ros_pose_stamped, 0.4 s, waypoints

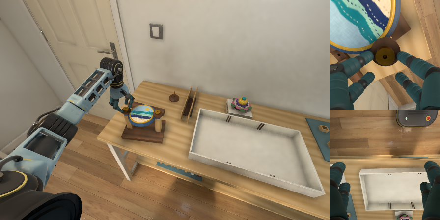R 308 -360 370, 0 0 -100, 0 100 0, 112, tips 19 -66 131, 19 66 131, -19 66 131, -19 -66 131. L 539 405 179, 0 0 -100, -89 45 0, 33, tips 19 25 131, 19 -25 131, -19 -25 131, -19 25 131. Base. Head 20 46. Camera 129 27 681, 65 24 -72, 34 -94 0
right_pose: {position: {x: 0.3080, y: -0.3602, z: 0.3704}, orientation: {x: 0.000, y: -1.000, z: -0.001, w: 0.001}}
right_gripper: {position: 0.1117}
right_thumb: {thumb_x: 0.0186, thumb_y: -0.0658, thumb_z: 0.1312}
right_index: {index_x: 0.0186, index_y: 0.0657, index_z: 0.1312}
right_middle: {middle_x: -0.0186, middle_y: 0.0657, middle_z: 0.1312}
right_ring: {ring_x: -0.0186, ring_y: -0.0657, ring_z: 0.1312}
left_pose: {position: {x: 0.5391, y: 0.4053, z: 0.1787}, orientation: {x: -0.523, y: 0.852, z: 0.000, w: 0.000}}
left_gripper: {position: 0.0330}
left_thumb: {thumb_x: 0.0190, thumb_y: 0.0247, thumb_z: 0.1308}
left_index: {index_x: 0.0186, index_y: -0.0245, index_z: 0.1312}
left_middle: {middle_x: -0.0186, middle_y: -0.0246, middle_z: 0.1312}
left_ring: {ring_x: -0.0186, ring_y: 0.0247, ring_z: 0.1310}
base: {forward: 0.0000, left: 0.0000, turn_left: 0.000}
head: {pan: 0.350, tilt: 0.798}

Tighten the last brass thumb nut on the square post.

right_pose: {position: {x: 0.3080, y: -0.3600, z: 0.3704}, orientation: {x: 0.000, y: -1.000, z: -0.001, w: 0.001}}
left_pose: {position: {x: 0.5463, y: 0.3964, z: 0.1786}, orientation: {x: -0.250, y: 0.968, z: 0.000, w: -0.001}}
left_gripper: {position: 0.0061}
left_thumb: {thumb_x: 0.0190, thumb_y: 0.0086, thumb_z: 0.1265}
left_index: {index_x: 0.0186, index_y: -0.0002, index_z: 0.1232}
left_middle: {middle_x: -0.0186, middle_y: -0.0001, middle_z: 0.1242}
left_ring: {ring_x: -0.0186, ring_y: 0.0012, ring_z: 0.1240}
base: {forward: -0.0001, left: 0.0001, turn_left: 0.000}
head: {pan: 0.348, tilt: 0.799}
